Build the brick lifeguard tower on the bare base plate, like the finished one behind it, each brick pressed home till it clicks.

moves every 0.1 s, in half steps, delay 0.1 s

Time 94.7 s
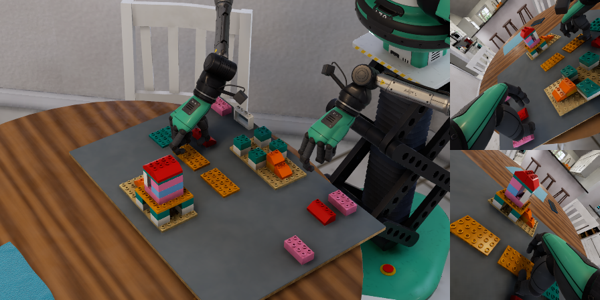C538 R480782605500600501422501437023t516521606i517573607m506544575r490540566l479539560e508706701 L556765573499600500581501559040t515481624i524426625m506426625r490459565l478461560e651712546

L503506494
hold
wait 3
R501500501
R504498501
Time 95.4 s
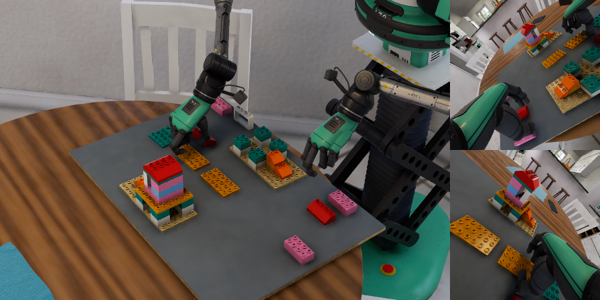C538 R480782605500600501422501437023t516521606i517573607m506544575r490540566l479539560e508706701 L556766573500600500581500559040t515481624i524426625m506426625r490460566l478461560e652712546

hold
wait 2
Li500499500
Lt500504501i499495501m500504498
R500500500 Lt500513502i497485502m499517487
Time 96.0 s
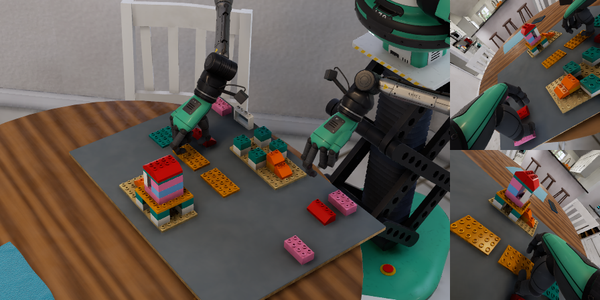C538 R480782606500600501422501437023t516521606i517573607m506544575r490540566l479539560e508705701 L556766573500600500581500559040t515481624i524425625m506426625r490460566l478461560e652712546

Lt500523501i495478501m499529467
Lt501525498i495476498m500523459
Lt501518497i494484497m501511466
Lm501503486
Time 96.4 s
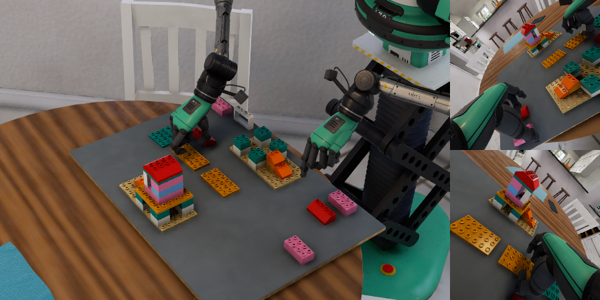C538 R480782605500600501422501437023t516521606i517573607m506544575r490540566l479539560e508705701 L556766573500600500581500559064t515506625i518399626m506456586r490460566l478461560e652712546

Lm500501494
Lm500500497
hold
R500502500 Lt500498501i500503501
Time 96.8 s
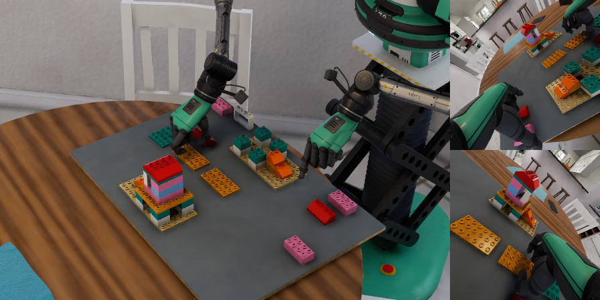C538 R480782605500600501422501437023t516521606i517573607m506544575r490540566l479539560e508705701 L556766573500600500581500559071t515512623i515396624m506457575r490460566l478461560e652712546

R499516501 Lt500493501i500508501m500500499
R499528501 Lt500489501i500512501
R499530501 Lt500487501i500509500
R500522500t500503500i500498500 Li500505498
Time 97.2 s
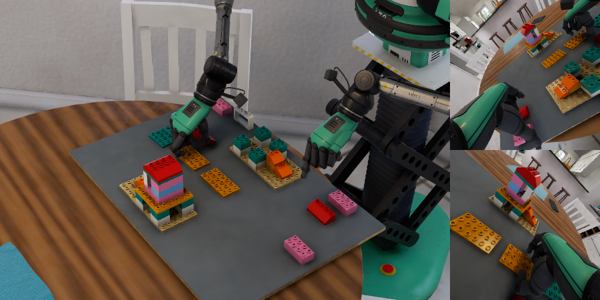C538 R480786606500600501422501437023t516521606i517573607m506544575r490540566l479539560e508708700 L556766573500600500581500559057t515504624i515408627m506457574r490460566l478461560e652712546

R500514500t501505500i500496500 Li500507490
R501510499i500496500 Lt499499497i500511483
Rt500499500i500496501 Lt500495493i501510484
Ri500500501 Lt500490485i501508491
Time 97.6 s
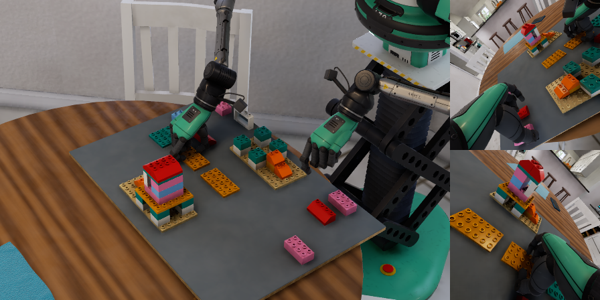C538 R480788606500600501422501437020t516522606i517571607m506544575r490540566l479539560e509709700 L556766573500600500581501559042t515496624i515420613m506457574r490460566l478461560e652712546

Rt500503499i500497499m500500498r500500498l500500498 Lt501490484i501503497
Rt501507498i501495498m500500497r500500497 Lt500490489i500503500
R501500501t501508498i501494498m500500497r500500497l501500497 Lt499500502i500503500
R501492501t501508498i501493498m500500497r500500497e497490500 Lt500500499i500501500
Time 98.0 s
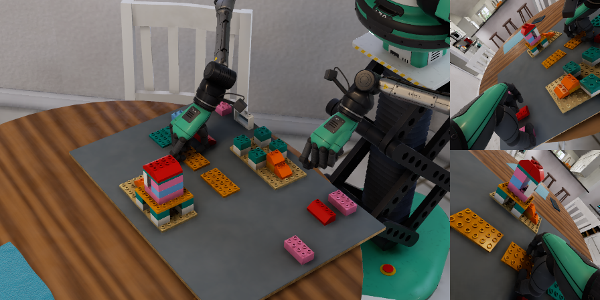C538 R480788606500600501422501437020t517522606i517570607m506544572r490540564l479539558e509709700 L556766573500600500581501559027t516483608i516426608m506457574r490460566l478461560e652712546

R500486500i501492498m500500497r500500497l501501497e496486501 Lt501498498
R501478499499498499500m500500497r500500497 Lt501498496
R507468502499492499500 Lt500498498
R515456505500484500500t500505498i501495498m500500497r500500497l500500498 Lt500498499i500502500
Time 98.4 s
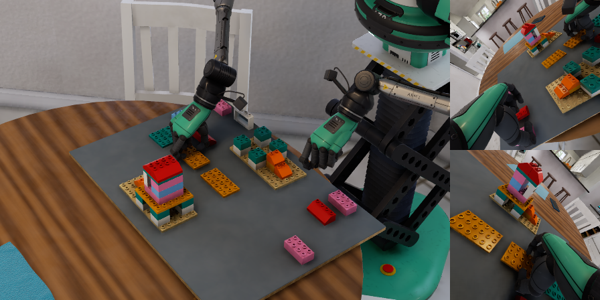C538 R480785605501600501423501436019t517523607i517570607m506544569r490540561l479540555e508706701 L556766573500600500581500559025t516482607i516426607m506457574r490460566l478461560e652712546

R535450508500462500500t500504499i501496499m500500497l500500498 Lt500495499i501505499m500500498r500500498l501500498
R558448511500438500500m500500497r500501498l500500498 Lt500499500i500501500m501500500r500501500l501500500
R572454514500422500500m500500497r500501498l500501498e496462545 Li500498500m500500501r500500501
R576460515500416500500t500505498i501495498m500501498 Lm500500501l500500501
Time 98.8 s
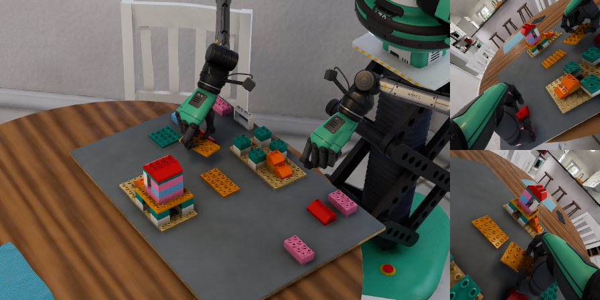C538 R489775607500600501446501416019t517523607i517570608m506544565r490540558l479540553e507700710 L556766573500600500581500559021t516479606i517429607m507457574r490460565l479461559e652712546

R576468515501414499500t500506498i501494498m500501498r500501499
R579476516501414499500t500507498i501493497l500501499
R579480516499412499500t501508498i501492497r499501499
R576488515499414499500r499501499
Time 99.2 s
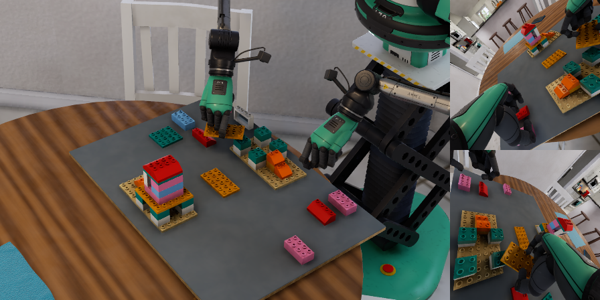C538 R504769610499600501503502400020t517523607i517570608m506545563r490541557l478542551e507697714 L556766573500600500581500559023t516480606i517427607m506457574r490460566l479461560e652712546

R572498514500420497500r499502499
R563510511500430497500
R542522509500452497500
R521528505501474499500e500512486
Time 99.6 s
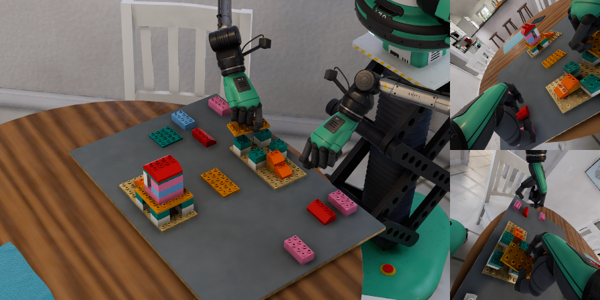C538 R517769613500600501549501413020t517523607i517570608m506545563r490543556l478542551e507700713 L556766573500600500581500559023t516480606i517427607m506457574r490460566l479461560e652712546

R508520503
hold
hold
hold
